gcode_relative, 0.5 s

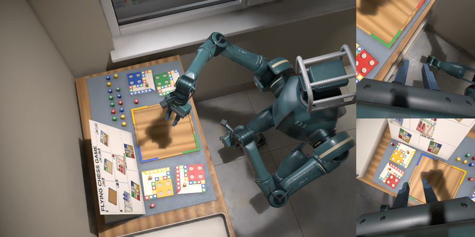R 586 -232 303, 42 15 -89, 34 -94 0, 32. L 378 -93 154, 4 -43 -90, -99 -10 0, 32. Base. Camera 805 269 1576, -18 -36 -92, -87 49 -2

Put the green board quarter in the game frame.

M100 (base) 36.6 -87.7 -3.6
